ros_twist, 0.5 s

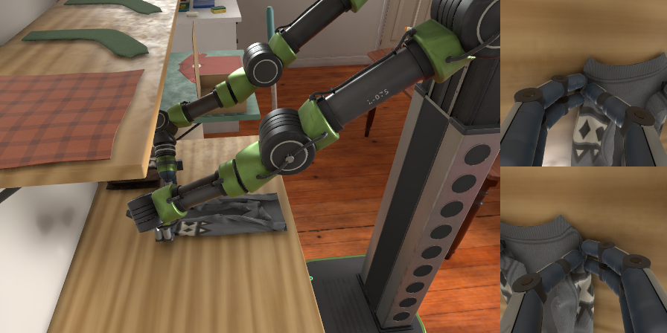R 663 -69 18, 0 22 -98, 8 -97 -22, 0, tips 0 -10 146, 12 7 147, -12 6 147. L 667 62 17, 1 -22 -97, -7 -97 22, 0, tips 0 10 147, 12 -7 146, -12 -6 146. Base. Camera 503 767 784, -8 -78 -61, -99 11 -1

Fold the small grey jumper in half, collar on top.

right_twist: {linear: {x: -0.001, y: 0.000, z: 0.002}, angular: {x: 0.00, y: 0.00, z: 0.00}}
right_gripper: {position: 0.000}
right_thumb: {thumb_x: 0.000, thumb_y: 0.058, thumb_z: -0.041}
right_index: {index_x: 0.000, index_y: -0.047, index_z: -0.030}
right_middle: {middle_x: 0.000, middle_y: -0.044, middle_z: -0.030}
left_twist: {linear: {x: 0.001, y: 0.001, z: 0.005}, angular: {x: 0.00, y: 0.00, z: 0.00}}
left_gripper: {position: 0.000}
left_thumb: {thumb_x: 0.000, thumb_y: -0.019, thumb_z: -0.013}
left_index: {index_x: 0.000, index_y: 0.021, index_z: -0.009}
left_middle: {middle_x: 0.000, middle_y: 0.020, middle_z: -0.009}
cmd_vel: {linear: {x: 0.000, y: 0.000}, angular: {z: 0.000}}
